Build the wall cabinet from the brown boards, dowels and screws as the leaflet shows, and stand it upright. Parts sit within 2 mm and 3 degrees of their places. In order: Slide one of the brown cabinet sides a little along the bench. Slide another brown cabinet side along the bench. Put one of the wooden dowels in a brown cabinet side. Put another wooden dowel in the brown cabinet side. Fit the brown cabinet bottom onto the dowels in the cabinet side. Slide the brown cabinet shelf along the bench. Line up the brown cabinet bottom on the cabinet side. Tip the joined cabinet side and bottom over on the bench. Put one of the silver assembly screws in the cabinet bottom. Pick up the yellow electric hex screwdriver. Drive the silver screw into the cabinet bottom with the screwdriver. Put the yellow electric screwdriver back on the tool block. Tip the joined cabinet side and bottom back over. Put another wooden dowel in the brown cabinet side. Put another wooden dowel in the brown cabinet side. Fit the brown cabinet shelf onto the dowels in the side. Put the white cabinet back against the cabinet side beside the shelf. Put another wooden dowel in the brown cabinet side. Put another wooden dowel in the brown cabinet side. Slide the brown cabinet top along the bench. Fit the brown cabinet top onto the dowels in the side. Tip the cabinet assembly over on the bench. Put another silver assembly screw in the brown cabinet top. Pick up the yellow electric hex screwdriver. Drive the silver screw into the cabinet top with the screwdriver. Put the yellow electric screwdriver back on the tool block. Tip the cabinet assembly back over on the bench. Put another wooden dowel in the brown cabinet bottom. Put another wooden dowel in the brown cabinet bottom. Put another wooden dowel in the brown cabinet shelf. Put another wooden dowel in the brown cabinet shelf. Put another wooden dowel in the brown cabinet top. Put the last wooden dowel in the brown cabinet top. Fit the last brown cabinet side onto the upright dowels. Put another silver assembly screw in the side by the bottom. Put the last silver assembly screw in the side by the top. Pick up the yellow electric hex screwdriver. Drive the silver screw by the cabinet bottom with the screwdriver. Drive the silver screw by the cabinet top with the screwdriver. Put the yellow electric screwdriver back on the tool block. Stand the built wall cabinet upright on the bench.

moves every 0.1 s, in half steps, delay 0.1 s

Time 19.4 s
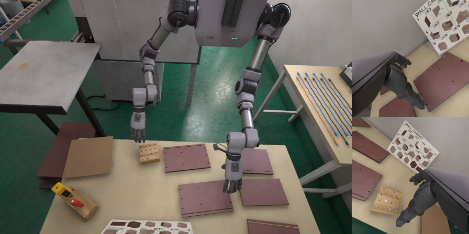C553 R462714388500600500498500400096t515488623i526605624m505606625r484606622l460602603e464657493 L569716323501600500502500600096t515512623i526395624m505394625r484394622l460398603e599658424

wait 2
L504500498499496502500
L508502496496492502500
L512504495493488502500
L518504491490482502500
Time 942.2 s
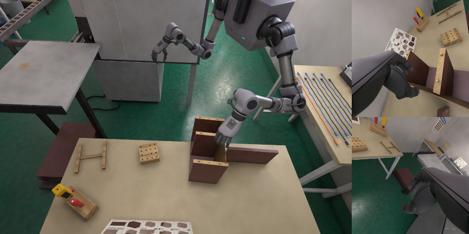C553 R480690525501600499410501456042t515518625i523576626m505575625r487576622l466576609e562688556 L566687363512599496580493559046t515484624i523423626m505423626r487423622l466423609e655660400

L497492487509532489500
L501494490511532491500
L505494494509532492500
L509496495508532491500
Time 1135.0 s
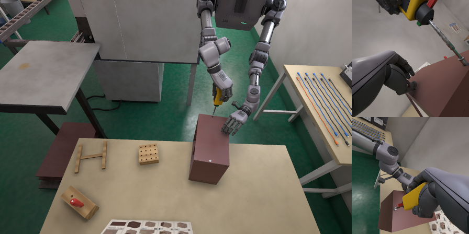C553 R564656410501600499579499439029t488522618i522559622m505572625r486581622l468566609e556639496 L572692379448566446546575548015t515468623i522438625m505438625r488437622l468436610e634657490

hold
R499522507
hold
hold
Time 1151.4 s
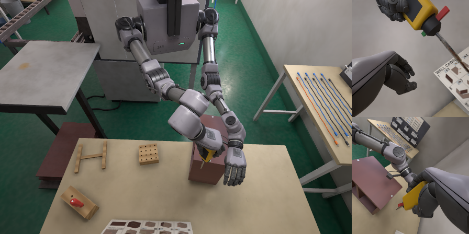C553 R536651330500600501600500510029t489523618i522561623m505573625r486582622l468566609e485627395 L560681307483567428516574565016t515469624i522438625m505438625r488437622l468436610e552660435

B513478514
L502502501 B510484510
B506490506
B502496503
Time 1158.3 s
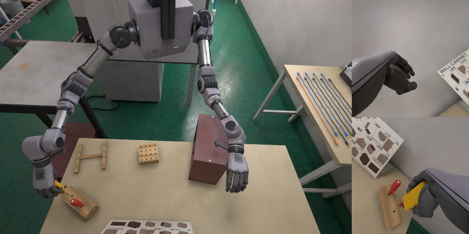C553 R376711311504600499514498401029t489523619i522561623m505573625r486582622l468566609e380658416 L561681303485567428514574566016t515469624i522438625m505438625r488437622l468436610e549660430

R500520500500510500500r503490499
R498518499r503490499
R498518499r503490498
R498516499499502502500r503490498
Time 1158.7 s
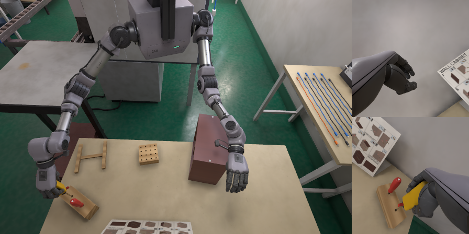C553 R376715311505600498508498400029t489523619i522561623m505573625r486582622l468566609e382661416 L561681303485567428514574566016t515469624i522438625m505438625r488437622l468436610e549660430

R500516500r503490499
R500516500r503490499
R500512500r503490499
R500504497r503490499
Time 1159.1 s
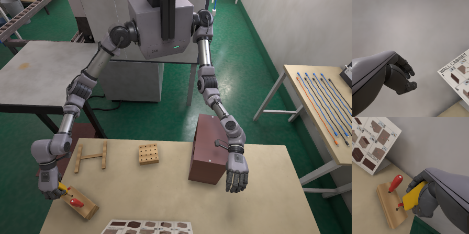C553 R376719311504600498507498400029t489523619i522561623m505573625r486582622l468566609e384663416 L561681303485567428514574566016t515469624i522438625m505438625r488437622l468436610e549660430

R498500499r503490499
Rr503490499
Rr503490499
Rr503490499
R500502497r503490499
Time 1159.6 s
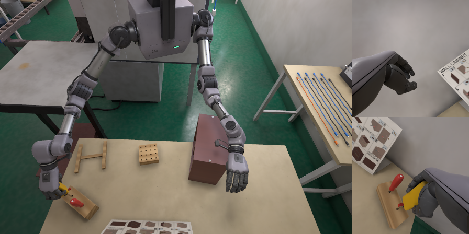C553 R376720311504600498507498400029t489523619i522561623m505573625r486582622l468566609e384663416 L561681303485567428514574566016t515469624i522438625m505438625r488437622l468436610e549660430

R501512498r503490499
R500524500r503490499
R500532500r503490498
R499536502r503490498
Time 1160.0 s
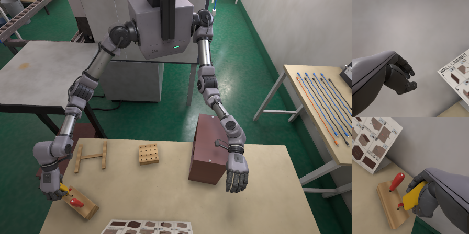C553 R376722310504600497507497400028t489523619i522560623m505573625r486581622l468566609e386664415 L560681303485567427514574566016t515469624i522438625m505438625r488437622l468436610e549660431

R502548507t531555473i498480491m500481493r501491499
R504554511
R505540507
R497512497499500502500t529555473i498477488
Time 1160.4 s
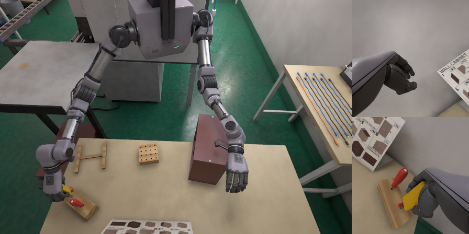C553 R377730311504600498507498400030t491522619i522562624m505573625r486581622l468566609e390666413 L561681303485567428514574566016t515469624i522438625m505438625r488437622l468436610e549660431

R500510500
hold
R500502500
hold
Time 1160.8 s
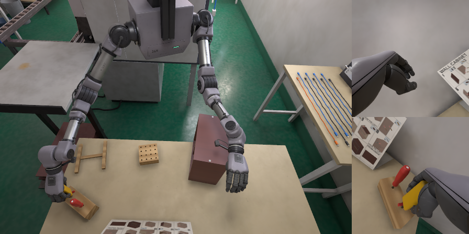C553 R376731311504600498507498400030t492522619i522562624m505573625r486581622l468566609e391666413 L560681303485567427514574566016t515469624i522438625m505438625r488437622l468436610e549660430

Rt527555473m500480492
hold
R500502500t514531493i499487495m500489497r500495499
Rt501500500i500500501m500499500r500499500
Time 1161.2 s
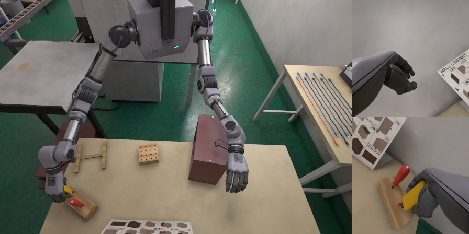C553 R376732311504600498507498400030t491522619i522562624m505573625r486581622l468566609e391666412 L560681303485567427514574566016t515469624i522438625m505438625r488437622l468436610e549660430

Rt500499500i500501500m500501500r500501500l500501500
hold
Rt501501500i500501500m500501500r500501500l500502500
Rt503500500i500502500m500501500r500502500l499502500
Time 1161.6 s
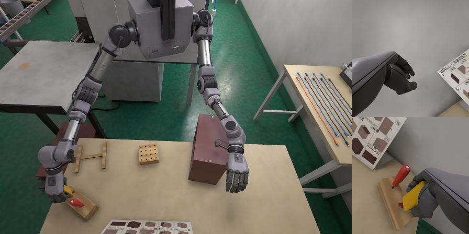C553 R376732311504600498507498400035t490519619i522564624m505574626r486582622l468567609e391666412 L561681303485567427514574566016t515469624i522438625m505438625r488437622l468436610e549660430

Rt504497501i501506500m500505500r500505500l499506500
Rt514493503i501512500m500509499r499510500l498509500
Rt517492504i501514501m500510499r499512500l498511500
Rt515492503i501513501m500510500r499510500l498511500
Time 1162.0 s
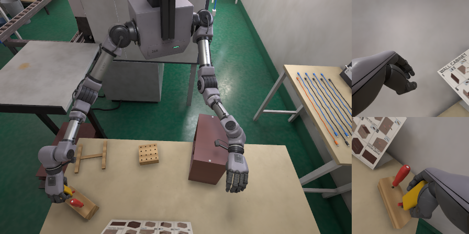C553 R376732311504600498507498400048t500514621i523573624m505581625r485590622l466575609e391666412 L560681303485567427514574566016t515469624i522438625m505438625r488437622l468436610e549660430

Rt511493502i501512501m500509500r499509500l498511500
Rm500505500r500505500
Rr500501500
Ri500501500m500499500r500498500
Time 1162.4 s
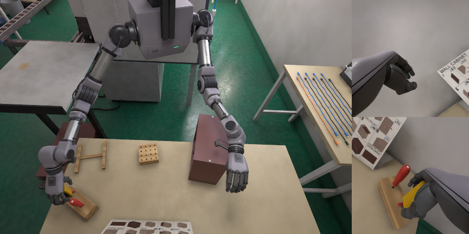C553 R376732311504600498507498400068t514506624i524587625m505591625r484600622l463588609e391666412 L561681303485567427514574566016t515469624i522438625m505438625r488437622l468436610e549660430

Rm500498500r500497500
Rt501501500m500497500
Rm500497500r500497500
hold
Rr500497500
Rr500497500
Rr500497500
Rr500497500
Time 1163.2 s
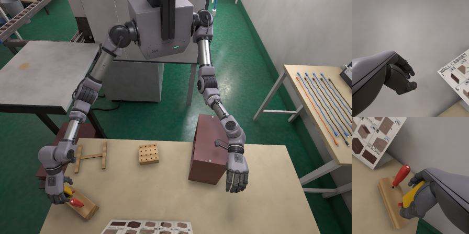C553 R376732311504600498507498400066t515506624i524587625m505587625r485592622l463588609e391666412 L561681303485567427514574566016t515469624i522438625m505438625r488437622l468436610e549660430

hold
Rr500497500
Rr500497500
R502490501
R502470501
R500450500r500499500
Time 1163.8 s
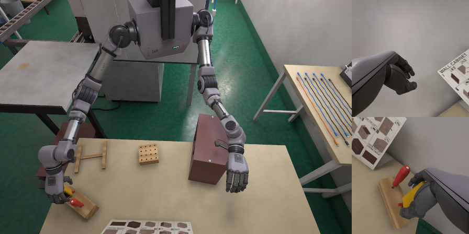C553 R376729311504600498507498400066t515506624i524587625m505587625r485589622l463588609e389666414 L561681303485567428514574566016t515469624i522438625m505438625r488437622l468436610e549660430

R498436499
R498430499
R500430500501500498500
R500436500
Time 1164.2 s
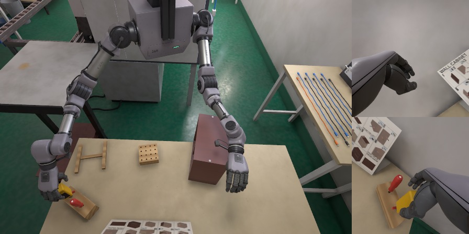C553 R376714311504600498507498400066t515507624i524587625m505587625r486588622l463588609e382661416 L560681303485567428514574566016t515469624i522438625m505438625r488437622l468436610e549660430

R500448500
R502466501
hold
R500498500
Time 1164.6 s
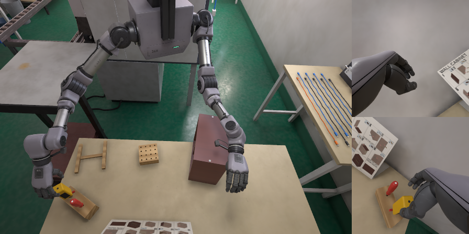C553 R376707311504600498507498400066t515507624i524587625m505587625r486588622l463588609e378657417 L560681303485567427514574566016t515469624i522438625m505438625r488437622l468436610e549660430

hold
hold
B502504500
B507514499
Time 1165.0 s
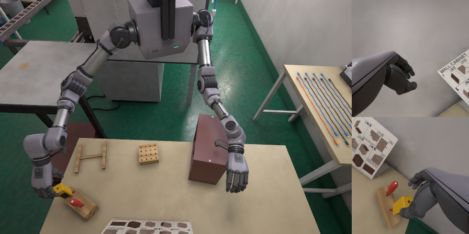C553 R376707311504600499507498400066t515507624i524587625m505587625r486588622l463588609e379657417 L561681303485567427513574566016t515469624i522438625m505438625r488437622l468436610e550660430

B513527497
B519540496
B523548496
B525551496
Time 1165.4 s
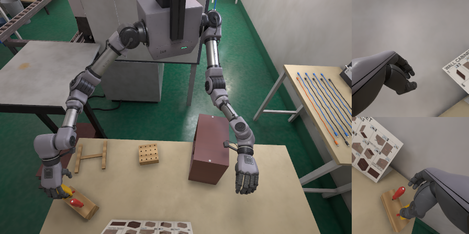C553 R392707311504600498506498400066t515507624i524587625m505587625r486588622l463588609e395657417 L576681301484567428514574566016t515469624i522438625m505438625r488437622l468436610e566660429

B524548496
B521542496
B515530497
B507515498
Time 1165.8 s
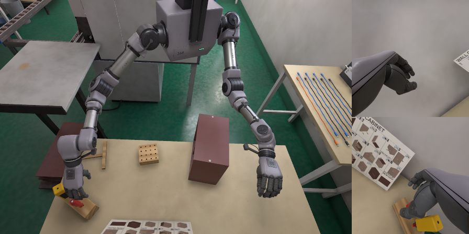C553 R411707310505600498505498400066t515507624i524587625m505587625r486588622l463588609e414657416 L595680298484567428515574566016t515469624i522438625m505438625r488437622l468436610e585660426

hold
hold
hold
hold
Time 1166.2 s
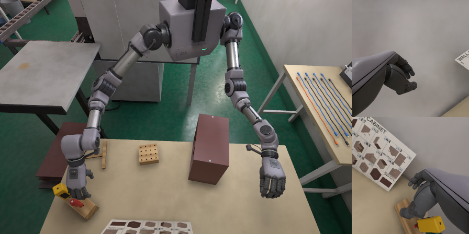C553 R410707310504600498505498400066t515507624i524587625m505587625r486588622l463588609e415657416 L595681298483567428515574566016t515469624i522438625m505438625r488437622l468436610e586660426

hold
hold
R513506506497492495500t500503500i500498500m500498500r500498500l501497500 L512504523506502500500
R530510514495484488500t500506500i499495500m500494500r500495500l501494500 L524510549514504499500
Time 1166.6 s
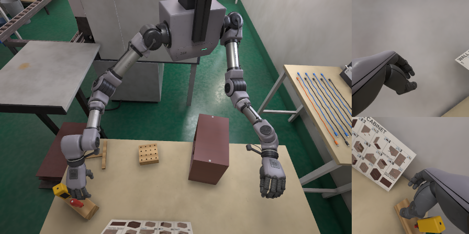C553 R412707310506600498507497400065t515507624i524587625m505587625r486588622l464587609e414657417 L596681300483568429516573566016t515469624i522438625m505438625r488437622l468436610e586662427

R543514523493478484500t500509500i499491500m500491500r501492500l502491500 L536516572520504498500
R555516525491474479500t500505500i499494500m500495500r501490500l501495500 L541516582524504499500
R563514524490474478500t500504500i500495500m500495500r500495500l501495500 L543514586526502501500
R569512527488476477500t500503500i500496500m500496500r500496500 L540514589527498499500
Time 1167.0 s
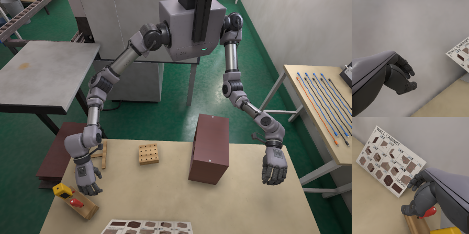C553 R424710315520598493524489403049t515515624i523579625m505579625r486578622l465578609e410655422 L604684317482579441518561577016t515469624i522438625m505438625r488437622l468436610e587672437

R575510532485476474500t500504500 L539514590525494498500
R578510534485478474500t501514498i499492499m500497499 L536514591525492498500
R581508537485482472500t500500501i500499500m500499500 L536514591527490499500
R587508539485484472500t500498500 L536512591527488499500
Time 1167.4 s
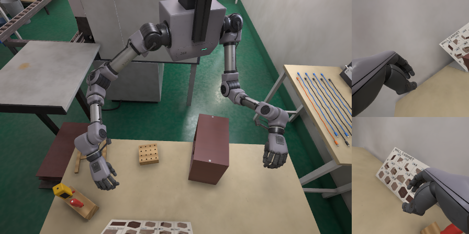C553 R441712322539591487535473410035t516523624i523572625m505575625r487576622l466576609e407654427 L612687337486589456514546588016t515469624i522438625m505438625r488437622l468436610e588680447

R588508545483486470500t499495501 L535512592527486499500
R588512548484488469500 L531514591525484498500
R587512549486488470500 L529514593525482498500
R585512551485490472500 L527512593524482499500
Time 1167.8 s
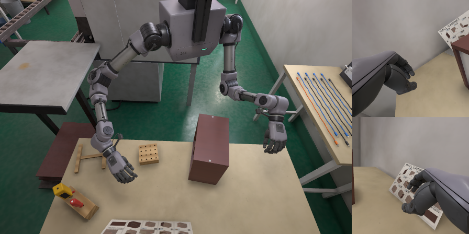C553 R460714331558579482535455418042t515518625i523575625m505575625r487576622l466576609e407657432 L619690357492596472503529596016t515469624i522438625m505438625r488437622l468436610e589686456

R588512553485488472500 L525512594524480499500
R586514556483486473500 L524512596523478498500
R583510557481486473500 L522512595521476500500
R582506558478484476500 L521512596520474498500
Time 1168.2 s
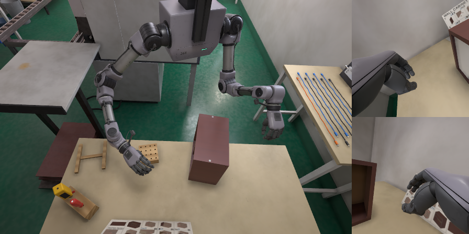C553 R479716343574563478532438428042t515518625i523575625m505575625r487576622l466576609e412666438 L625693378496599486487513598016t515469624i522438625m505438625r488437622l468436610e590690467

R579500558477482478500 L518514596520472498500
R576496559475484479500 L515514594518474500500
R574494562474484478500 L511510580516478500500
R571492565474484481500 L509506557511484499500
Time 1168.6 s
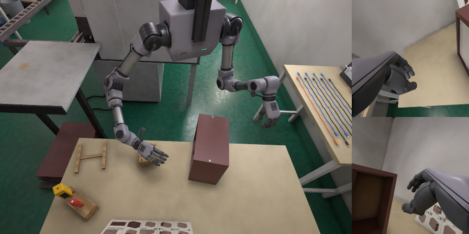C553 R497714356585547477528421445042t515518625i523575625m505575625r487576622l466576609e421676444 L629695398498600498468502595016t515469624i522438625m505438625r488437622l468436610e590694479

R567488564474486481500 L505504528506490500500
R567486567473486480500
R567482572471486478500 L502500501
R565480572473488480500
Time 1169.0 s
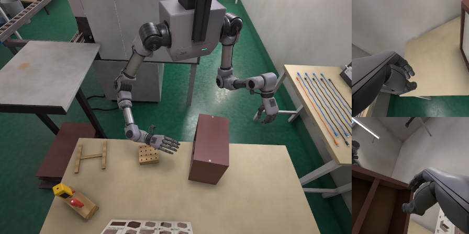C553 R512711370593529478520408465042t515518625i523575625m505575625r487576622l466576609e431684451 L629696402499600500464500593016t515469624i522438625m505438625r488437622l468436610e589694481

R561476577471490481500
R558474577471490481500
R557472579471490481500
R554472576473492483500
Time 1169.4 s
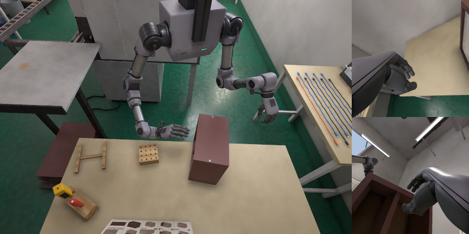C553 R525704386597511479508401487042t515518625i523575625m505575625r487576622l466576609e441689459 L629696402499600500464499593016t515469624i522438625m505438625r488437622l468436610e590694481

R543474564478492486500
R530482548483494489500
R516490524490496494500
hold
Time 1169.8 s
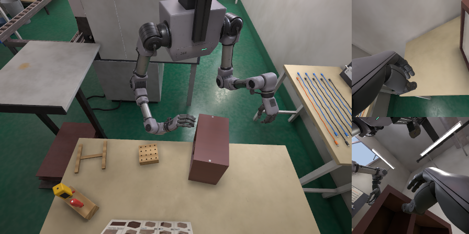C553 R532700397598500482500400500042t515518625i523575625m505575625r487576622l466576609e448692465 L629696402499600500464499593016t515469624i522438625m505438625r488437622l468436610e590694481

R500500500
hold
hold
hold
R514500496
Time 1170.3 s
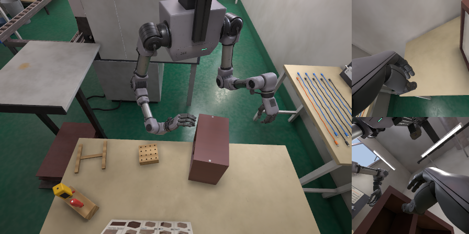C553 R532700397598500482500400500042t515518625i523575625m505575625r487576622l466576609e448692465 L629696402499600500464499593016t515469624i522438625m505438625r488437622l468436610e590694481

R529500493501500498500
R546500492
R553500490
R556498489
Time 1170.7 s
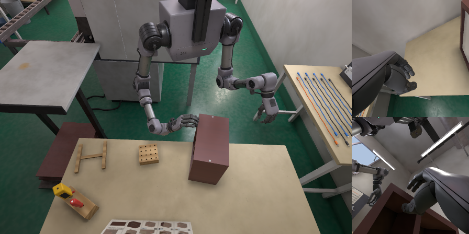C553 R539700396598499482499400500042t515518625i523575625m505575625r487576622l466576609e457694464 L629696402499600500464499593016t515469624i522438625m505438625r488437622l468436610e590694481

R552500491
R545500493502500501500
R534500494
R518500497
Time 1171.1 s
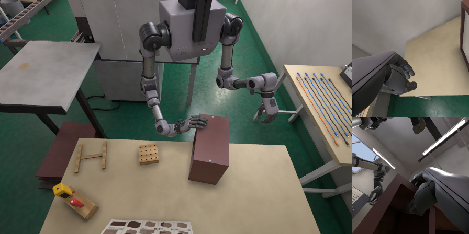C553 R550700394598499482499400499042t515518625i523575625m505575625r487576622l466576609e466695464 L629696402499600500464500593016t515469624i522438625m505438625r488437622l468436610e590694481

hold
hold
Rt500503500i500498500m500499500r500498500l500498500
Rt500506500i500495500m500495500r500494500l501495500
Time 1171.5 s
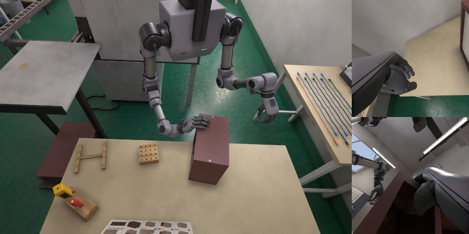C553 R551700394598500482500400499041t515518625i523575625m505575625r487576622l466576609e467696464 L629696402499600500464499593016t515469624i522438625m505438625r488437622l468436610e590694481

Rt500506500i500495500l501495500
Rt500505500i500495500m500495500r501494500l501495500
Rt500505500i500495500m500495500r501494500l501495500
Rt500505500i499495500m500495500r501494500l501495500
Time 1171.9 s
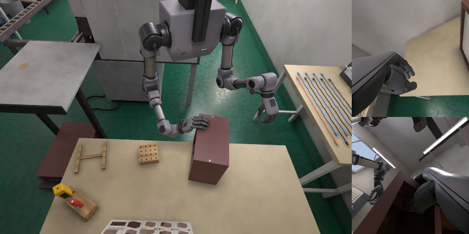C553 R551700394598500482500400499029t515525625i522569625m505569625r487569622l467570609e467696464 L629696402499600500464499593016t515469624i522438625m505438625r488437622l468436610e590694481

Rt500505500i499495500m500495500r501494500l501495500
Rt500505500i499494500m500495500r501494500l501495500
Rt500505500i499494500m500495500r501494500l501495500
Rt500505500i499494500m500495500r500499499l501495500
